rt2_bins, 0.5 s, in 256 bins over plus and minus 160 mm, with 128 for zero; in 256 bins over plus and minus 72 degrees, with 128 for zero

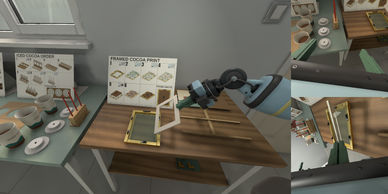R 528 -300 150, 35 63 -69, -29 -62 -72, 2. L 473 328 238, 67 -48 -56, -67 -72 -18, 110. Base. Camera 225 -30 472, 76 -28 -58, -35 -94 0

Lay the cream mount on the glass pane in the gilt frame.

0 155 198 118 125 127 128 254 128 128 128 128 128 128 0 128 128 128
